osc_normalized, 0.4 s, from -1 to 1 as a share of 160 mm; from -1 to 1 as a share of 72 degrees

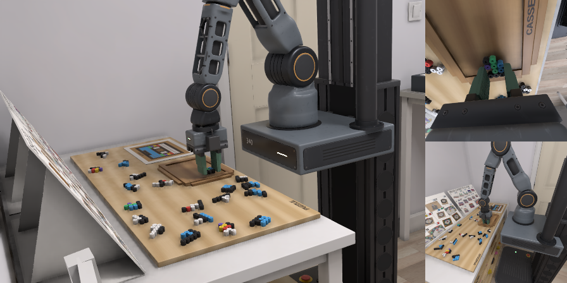R 350 32 822, 1 0 -100, -100 -1 -1, 29. Base. Camera 832 1145 1208, -40 -88 -25, -90 43 -8

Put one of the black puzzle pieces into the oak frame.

[-0.002, 0.001, -0.036, 0.006, 0.003, 0.000, 0.50, 0.000, 0.000, 0.000]
